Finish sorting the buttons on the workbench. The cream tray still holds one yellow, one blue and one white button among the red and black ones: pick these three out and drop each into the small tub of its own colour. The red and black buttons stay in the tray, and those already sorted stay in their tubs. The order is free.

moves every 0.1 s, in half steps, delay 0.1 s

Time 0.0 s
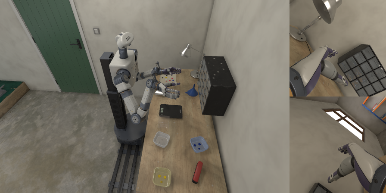C543 R543670451597484482479483404096t515488623i521606624m504606625r487607622l472604602e471756462 L564730581558486420419503441096t515512623i521394624m504394625r487393622l472396602e457782642

hold
R500496500 L500496500
R500484500e500484500 L500484500e500484500
R500468500e498468501 L500468500e498466501
R498454501e500456500 L500454500e500456500
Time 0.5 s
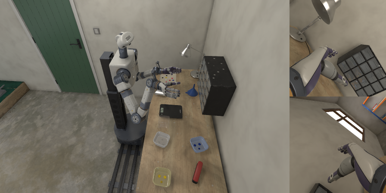C543 R544668451597484482479483404096t515488623i521606624m504606625r487607622l472604602e472755462 L564727581558486420419503441096t515512623i521394624m504394625r487393622l472396602e458781642

R498446501e508450498 L498446501e507456501
R500450500e508452498 L500450500e507458501
R502458499e502458499 L502458499e503458501
R502460499e500460500 L500460500e500458500
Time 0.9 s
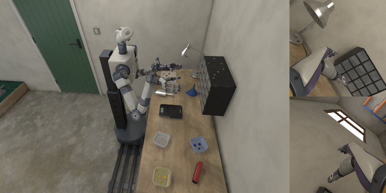C543 R543657451597484482479483404096t515488623i521606624m504606625r487607622l472604602e473745461 L564717581558486420419503441096t515512623i521394624m504394625r487393622l472396602e459772642

R500458500e500458500 L498458501e500458500
R498458501e500460500 L500460500e500460500
R498460501e498460501 L500460500e499458498
R500468500e492464502 L500466500e493458499
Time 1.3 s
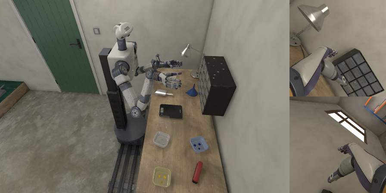C543 R543648451597484482479483404096t515488623i521606624m504606625r487607622l472604602e473736461 L564708581558486420419503441096t515512623i521394624m504394625r487393622l472396602e459763643

R500478500e488474502 L500478500e490464499
hold
hold
hold
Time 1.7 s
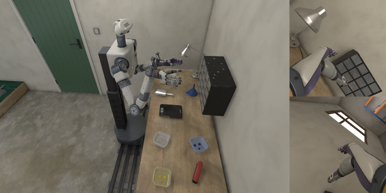C543 R543644451597484482479483404096t515488623i521606624m504606625r487607622l472604602e471730462 L564704581558486420419503441096t515512623i521394624m504394625r487393622l472396602e457756642

hold
R502500499
hold
Li499500500m500513500r500505501
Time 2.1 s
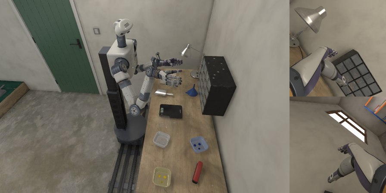C543 R544644451597484482479483404096t515488623i521606624m504606625r487607622l472604602e471730462 L564704581558486420419503441096t515512623i521394624m504394625r487393622l472396602e457756642

Li496500500m500539491r500528499l501515506
Li495500500m501556468r501560478l505546502
Li495500500m502546454r502559452l507563477
Lm502523460r504534448l506547454
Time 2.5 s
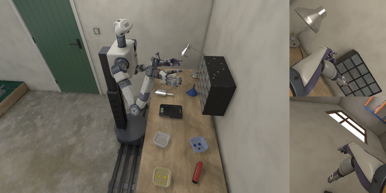C543 R544644451597484482479483404096t515488623i521606624m504606625r487607622l472604602e471730462 L564704581558486420419503441074t515512623i516395624m505451596r488452600l475443603e457756642

Lm501506479r502508467l504519458
Li500499500l500500480
Lr500499497l501500496
Lr500500499l501500498
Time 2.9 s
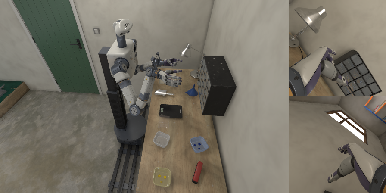C543 R544644451597484482479483404096t515488623i521606624m504606625r487607622l472604602e471730462 L564704581558486420419503441072t515512623i515394624m506457575r490460567l478461562e457756642

L501502502503500501500t500490502i500510502r500500499l500500497
L501504506505500502500t500488501i500512501
L502508512510500501500t500487501i500512501l500499499
L503514519515502503500t500491497i500506498
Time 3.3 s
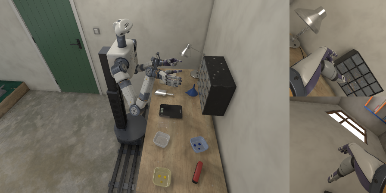C543 R544644451597484482479483404096t515488623i521606624m504606625r487607622l472604602e471730462 L564705582558489419419504441055t515502625i515406627m506457575r490460566l478461560e458756644

L506520524522502506500t500490492i500508489
L508524532527502508500t500487483i500511483
L508528536532502508500i501510484
L509530538534502509500t501489490i502510492
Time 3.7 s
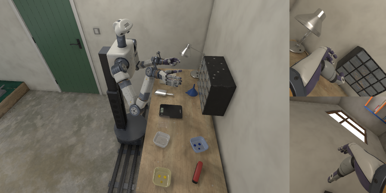C543 R544644451597484482479483404096t515488623i521606624m504606625r487607622l472604602e471730462 L565711588557509418418512444031t516485610i516421610m506457575r490460566l479461560e463750661

L508530536534504509500t500496498i500499500e531448586
L508530536535504510500t500497499i500502499m500500498r500500498l500500498e531442583
L510532535535502510500t500497499i500505499m500500499r500499500l500501500e528442573
L510532535534502509500i500503499r500500501l500501500e525444564
